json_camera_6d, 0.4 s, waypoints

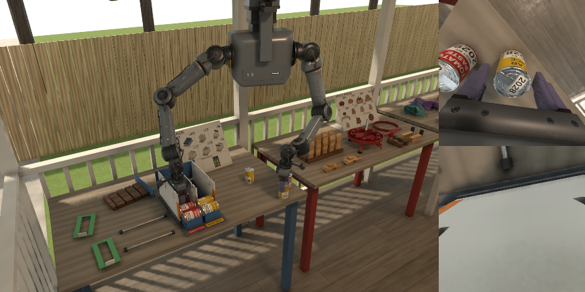R -206 285 1686, 3 90 44, -50 -37 78, 64. L 353 219 1777, 2 90 44, -41 41 -81, 74. Base. Camera 1872, -4 -89 -44
{"right": {"position": [-0.206, 0.285, 1.686], "rotation": [-0.867, 0.245, -0.435, -0.498, -0.370, 0.784], "gripper": 0.064}, "left": {"position": [0.353, 0.219, 1.777], "rotation": [0.911, 0.164, -0.379, -0.412, 0.414, -0.812], "gripper": 0.074}, "base": [0.000, 0.000, 0.000]}

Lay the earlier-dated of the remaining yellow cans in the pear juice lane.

{"right": {"position": [-0.206, 0.285, 1.686], "rotation": [-0.867, 0.245, -0.434, -0.498, -0.369, 0.785], "gripper": 0.068}, "left": {"position": [0.353, 0.219, 1.777], "rotation": [0.911, 0.165, -0.379, -0.413, 0.413, -0.812], "gripper": 0.042}, "base": [0.000, 0.000, 0.000]}
